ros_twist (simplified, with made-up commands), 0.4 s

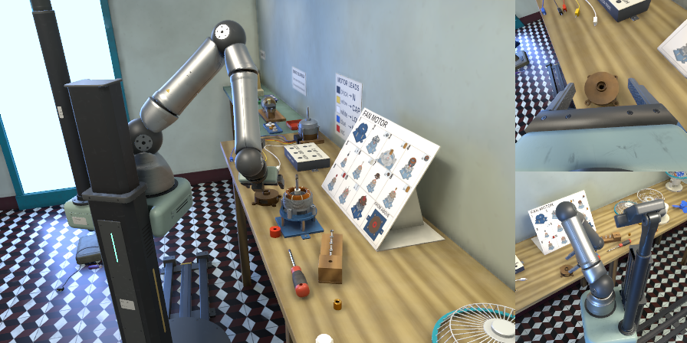R 174 -327 65, 76 6 -64, 8 -100 1, 100. Base. Camera -994 -691 610, 88 29 -38, 29 -96 -7

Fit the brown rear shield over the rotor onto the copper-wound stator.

twist: {linear: {x: 0.007, y: 0.002, z: -0.021}, angular: {x: 0.00, y: 0.00, z: 0.00}}
gripper: {position: 0.100}
cmd_vel: {linear: {x: 0.000, y: 0.000}, angular: {z: 0.000}}
